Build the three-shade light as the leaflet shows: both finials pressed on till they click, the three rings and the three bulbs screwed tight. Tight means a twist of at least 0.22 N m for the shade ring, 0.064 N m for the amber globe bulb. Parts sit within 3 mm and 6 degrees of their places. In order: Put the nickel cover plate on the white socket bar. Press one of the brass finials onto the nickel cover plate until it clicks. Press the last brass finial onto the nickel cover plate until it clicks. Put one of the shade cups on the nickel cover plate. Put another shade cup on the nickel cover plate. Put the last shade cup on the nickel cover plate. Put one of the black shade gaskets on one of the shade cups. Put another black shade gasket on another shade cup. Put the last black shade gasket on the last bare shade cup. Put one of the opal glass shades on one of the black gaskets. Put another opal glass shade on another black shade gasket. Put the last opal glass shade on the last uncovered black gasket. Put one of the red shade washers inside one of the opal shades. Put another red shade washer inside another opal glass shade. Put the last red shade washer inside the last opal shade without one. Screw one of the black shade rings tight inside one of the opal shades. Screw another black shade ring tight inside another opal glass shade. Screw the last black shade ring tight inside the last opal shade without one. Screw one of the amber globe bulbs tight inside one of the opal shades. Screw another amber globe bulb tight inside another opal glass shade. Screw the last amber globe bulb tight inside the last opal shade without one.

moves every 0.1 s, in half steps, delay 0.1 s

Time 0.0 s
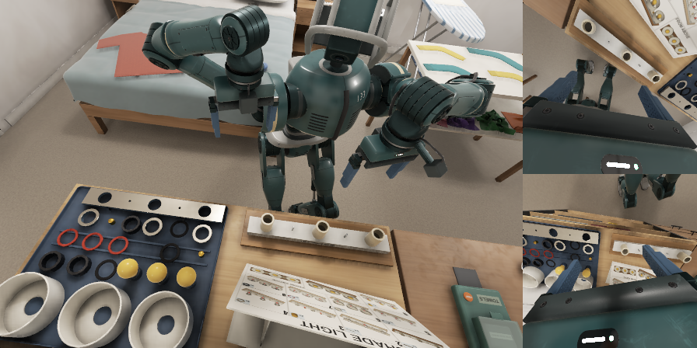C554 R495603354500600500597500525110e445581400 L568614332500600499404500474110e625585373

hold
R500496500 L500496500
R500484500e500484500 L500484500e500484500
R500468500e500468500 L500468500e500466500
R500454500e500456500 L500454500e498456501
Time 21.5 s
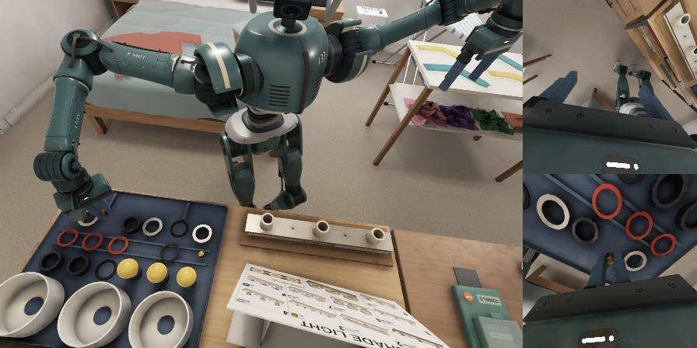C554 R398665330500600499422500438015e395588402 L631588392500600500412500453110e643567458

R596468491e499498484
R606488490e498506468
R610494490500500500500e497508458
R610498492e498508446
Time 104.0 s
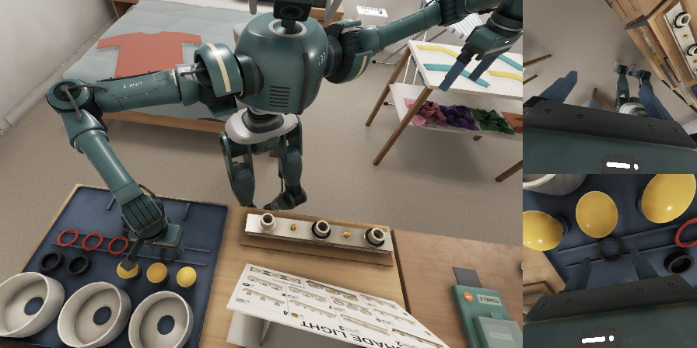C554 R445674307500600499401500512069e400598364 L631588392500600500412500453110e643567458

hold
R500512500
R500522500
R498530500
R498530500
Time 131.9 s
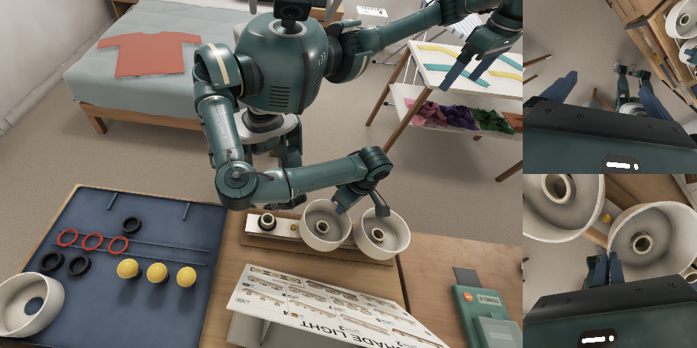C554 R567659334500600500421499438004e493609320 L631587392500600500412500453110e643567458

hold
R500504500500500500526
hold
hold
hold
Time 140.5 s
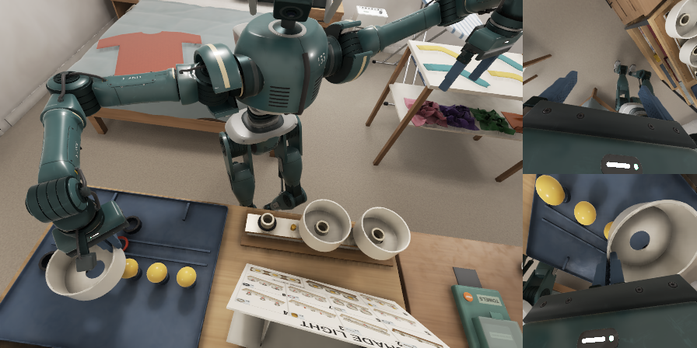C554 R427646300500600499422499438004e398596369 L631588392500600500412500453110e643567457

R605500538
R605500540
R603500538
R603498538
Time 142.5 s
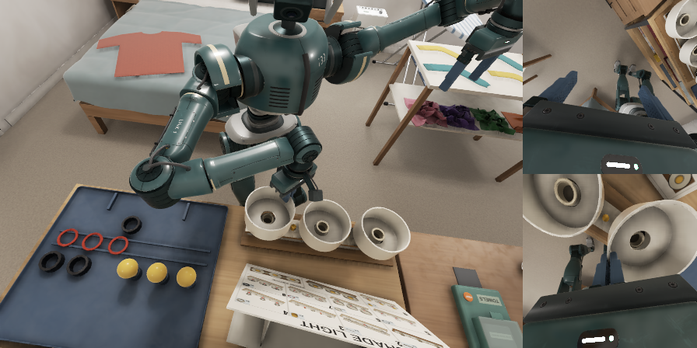C554 R527650338501600500421501438004e455606318 L631588392500600500412500453110e643567457

R500498500498500502500
hold
hold
hold
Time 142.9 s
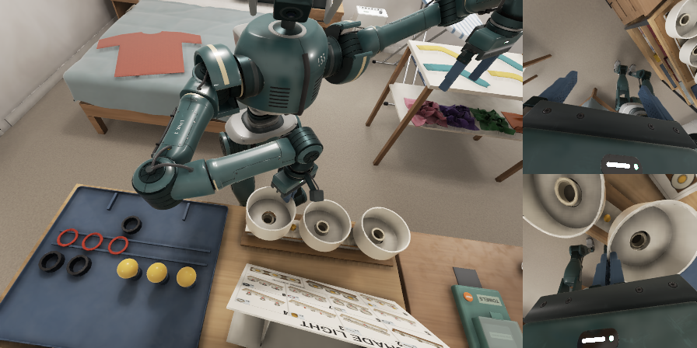C554 R527651338500600500421500438004e456606318 L631588392500600500412500453110e643567457

R498508502
R496518504
R496526502
R498528500
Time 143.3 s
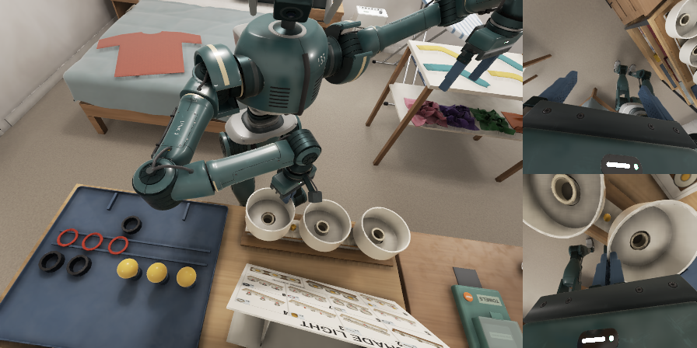C554 R527653339500600500421500438004e455608318 L631588392500600500412500453110e643567457

R498526500
R498522502
R500512500
hold
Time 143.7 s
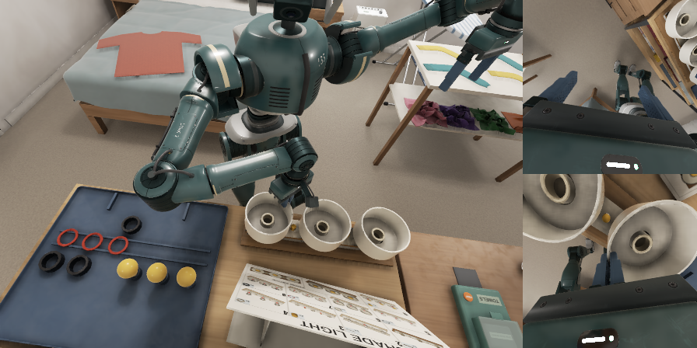C554 R527658339500600500421500438004e454610319 L631587392500600500412500453110e643567457

hold
hold
R500504500500500500540
R500504500500500500540
R498504500500500500540
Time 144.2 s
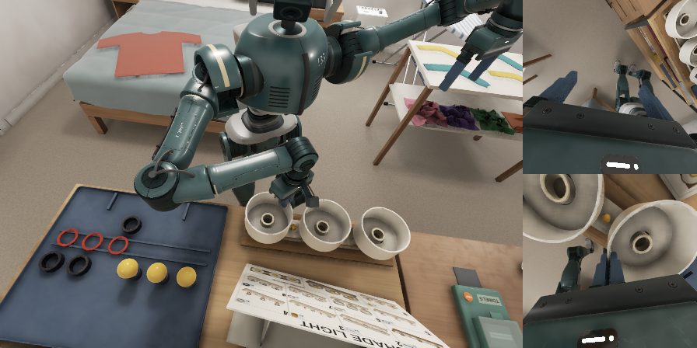C554 R527659339500600499421499438009e455610319 L631588392500600500412500453110e643567457

R500500500500500500540
R500500500500500500540
R500500500500498500537
hold
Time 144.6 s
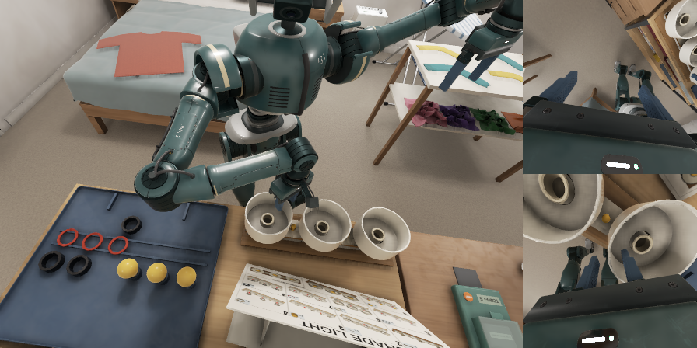C554 R527659339500600499421499438045e455611319 L631588392500600500412500453110e643567457

hold
hold
hold
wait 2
R500482500
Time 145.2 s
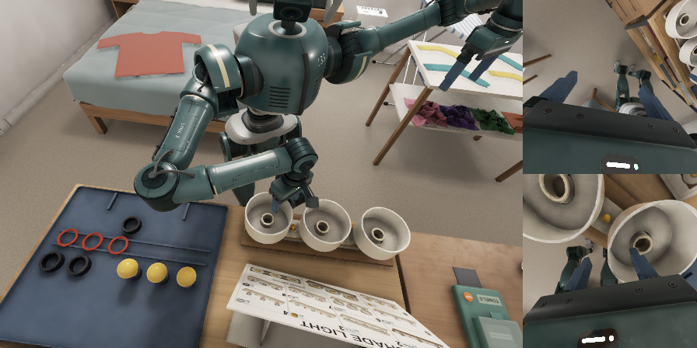C554 R526659339500600499422499438069e455611319 L631588392500600500412500453110e643567457

R496464498
R479450492
R457446483500502500500
R430458471502506500500
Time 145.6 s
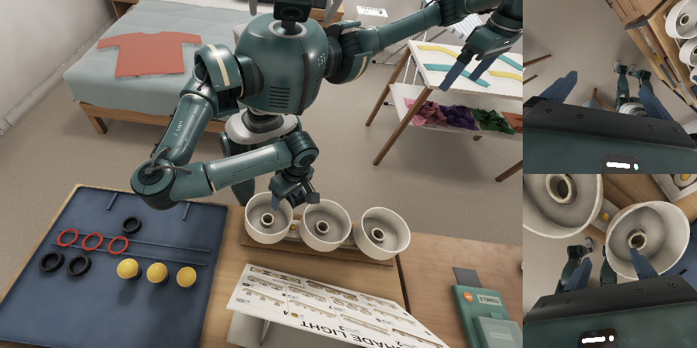C554 R525653338500600499422499438069e453608319 L631588392500600500412500453110e643567457

R411476464502510500500
R401490461500516500500
R397498464500522500500
R395500468502524500500
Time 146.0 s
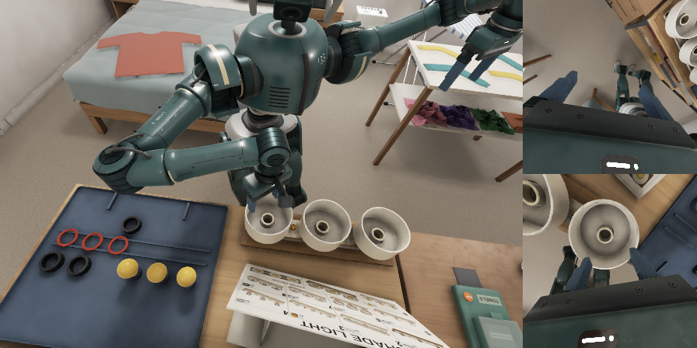C554 R504646330500600499416500445069e427604330 L631588392500600500412500453110e643567457

R396500472500526500500
R396500474500526500500
R396500476500526500500
R394500478500526500500
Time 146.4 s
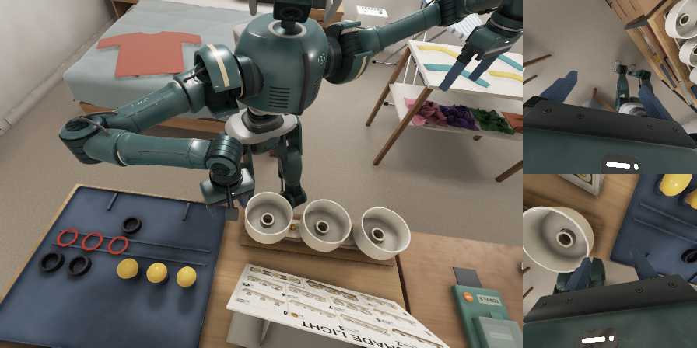C554 R484646324501600500408500460069e412602344 L631588392500600500412500453110e643567457

R394502482500526502500
R394502482500526502500
R394500482500526500500
R393500484500526500500e473492574
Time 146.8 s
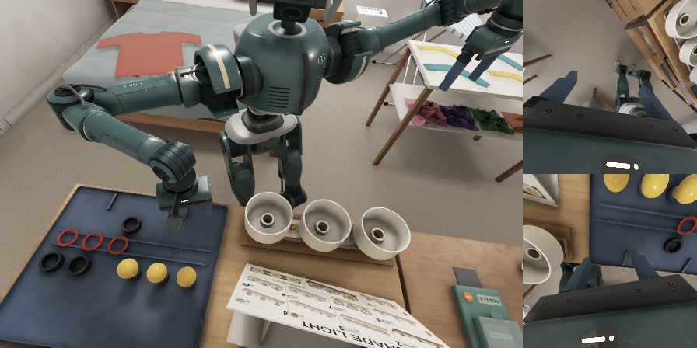C554 R462646320500600500402500478069e400598363 L631588392500600500412500453110e643567457

R393500484500524500500e479494570
R393500484500524500500e484492561
R393502486500526502500e490492551
R395504484500524502500e493492541
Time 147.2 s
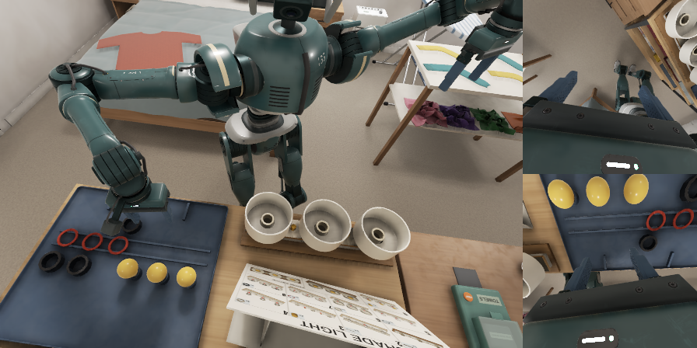C554 R438646316501600500400501497069e396595378 L631588392500600500412500453110e643567458

R395508484500518500500e496498528
R397520486500512500500
R407538487
R437566491
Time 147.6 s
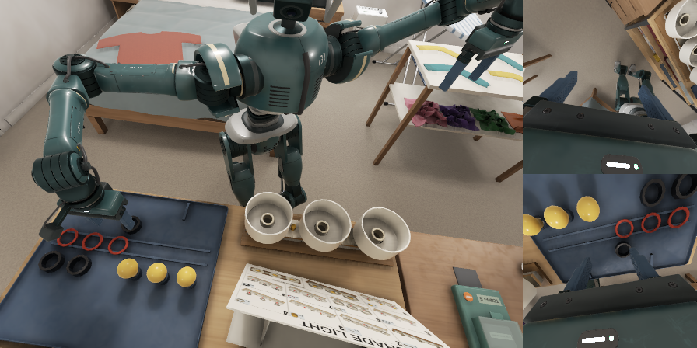C554 R416648313501600500401501511069e395595385 L631587392500600500412500453110e643567458

R471588494
R492592499e501506488
R500580500e501512486
R502556500e501506488
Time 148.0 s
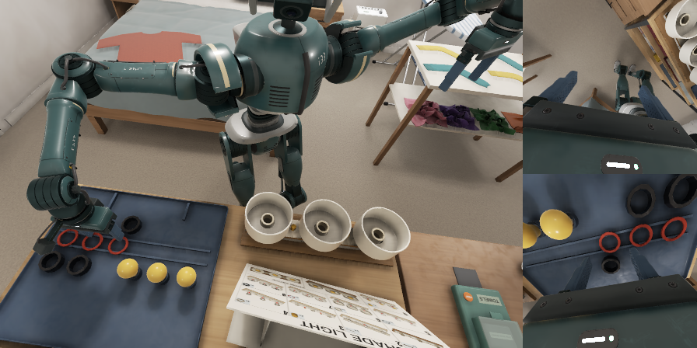C554 R407665312500600500401500511069e395595384 L631588392500600500412500453110e643567458

R502536498
R500518500
R500506500
hold
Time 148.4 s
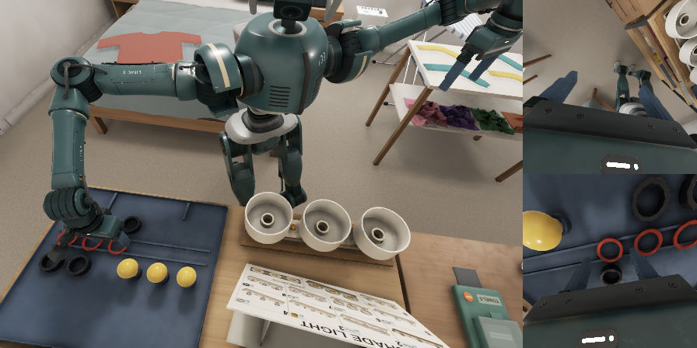C554 R407674311500600500401500511069e395595382 L631588392500600500412500453110e643567458

hold
hold
R500510502
R500522502
R502530502
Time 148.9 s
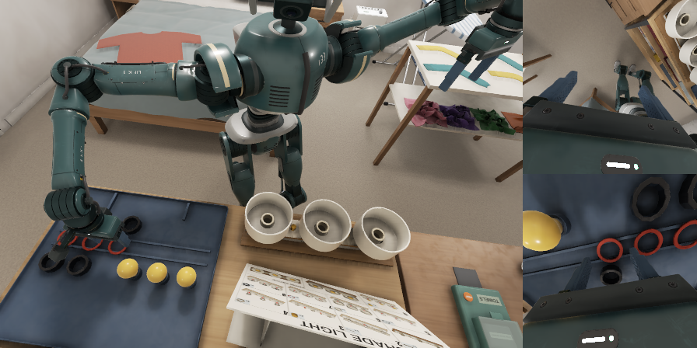C554 R407675312500600500401500511069e395595382 L631588392500600500412500453110e643567458

R502530502
R500524500
R500516500
R500510500
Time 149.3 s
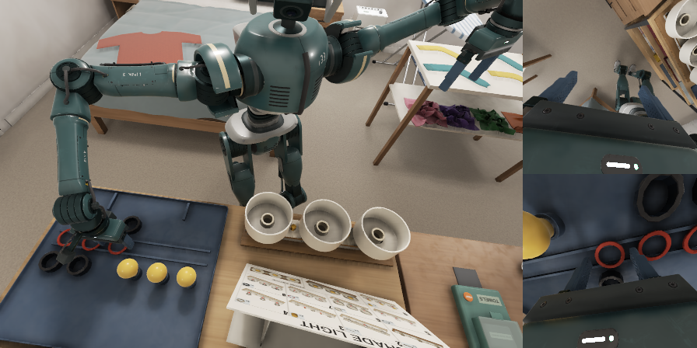C554 R407681312500600500401500511069e395596380 L631588392500600500412500453110e643567458

hold
hold
hold
R500498500500500500475
hold
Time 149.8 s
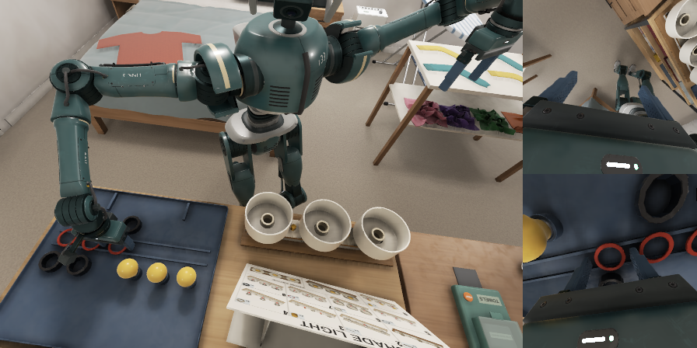C554 R407682312500600500401500511069e395596379 L631588392500600500412500453110e643567458

hold
hold
hold
hold
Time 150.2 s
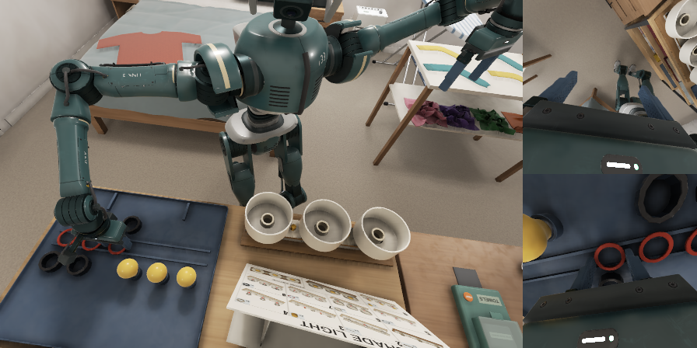C554 R407682312500600500401500511053e395596379 L631588392500600500412500453110e643567458

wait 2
R500484500
R500462500
R500438502e496502524
R500418500
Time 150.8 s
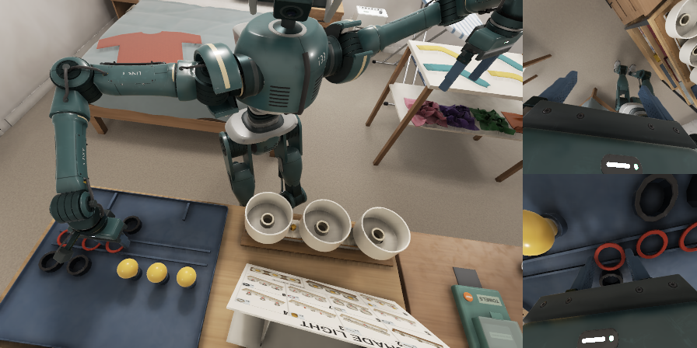C554 R407674312500600500401500511053e395595382 L631588392500600500412500453110e643567458

R500402500
R504398502
R528406502
R556424502
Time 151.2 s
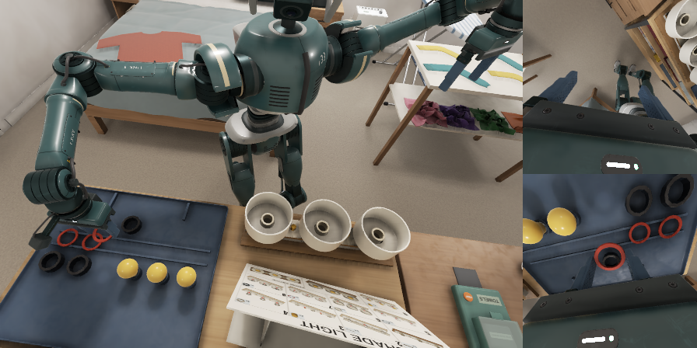C554 R408656312500600499401500511053e395594386 L631588392500600500412500453110e643567458

R584450502e502506478
R602474502e504510468
R611490504e507506457
R611498504e510510447
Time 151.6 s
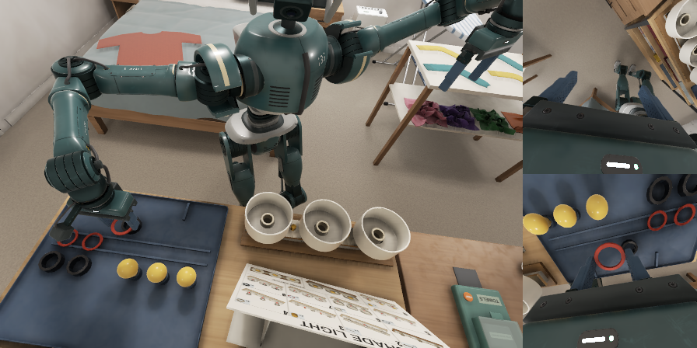C554 R427646313500600500401500511053e395595382 L631588392500600500412500453110e643567458

R611500504500500500500
R611500504
R611500504
R611500504
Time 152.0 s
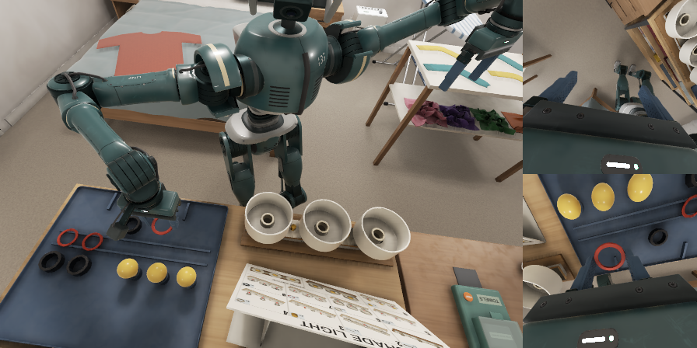C554 R451646314499600500401500511053e398597370 L631587392500600500412500453110e643567458

R609500504
R609500504500500500500
R611500504
R611500504
